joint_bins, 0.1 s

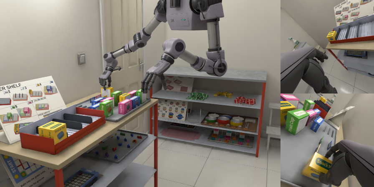R joints 12 47 37 93 -61 -92, 352 -626 83, 0 0 -100, 84 54 0, 26, tips 15 18 125, 23 74 126, 5 44 74, -11 41 66, -27 38 59. L joints -13 3 133 2 -82 2, 380 280 268, 0 0 -100, -100 0 0, 96, tips 15 12 123, 26 -105 124, 5 -106 125, -16 -106 122, -40 -102 103. Torso joints 737. Base. Camera 937 1379 558, -39 -89 -25, -91 40 -1

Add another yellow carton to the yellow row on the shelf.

127 128 129 128 128 129 24 128 133 127 128 123 127 128 128 127 128 128 127 128 128 127 128 128 128 128 128 128 255 128 128 128 128 128 128 128 128 128 128 128 128 128 128 128 128 128 128 128
